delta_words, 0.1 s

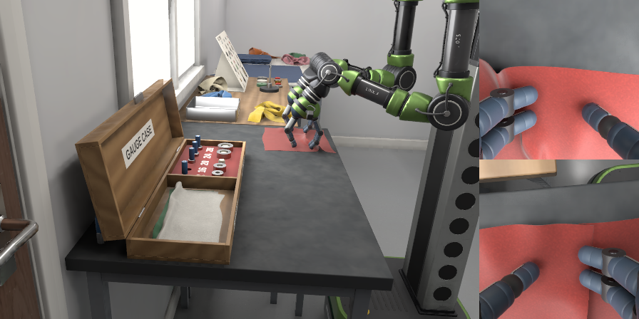R 226 446 1471, 2 100 0, 100 -2 -6, 33, tips 0 -26 146, 12 25 146, -12 25 147. L 219 447 1301, 1 100 0, -100 1 6, 38, tips 0 28 145, 12 -27 147, -12 -27 147. Base. Camera 464, 1 36 93, 100 -3 0

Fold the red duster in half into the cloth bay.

R right 1 down 2 close 3t500502500i500498500m500498499 L right 1 down 2 tipaway 0 close 2t500498500i500502500m500502500 B500500500
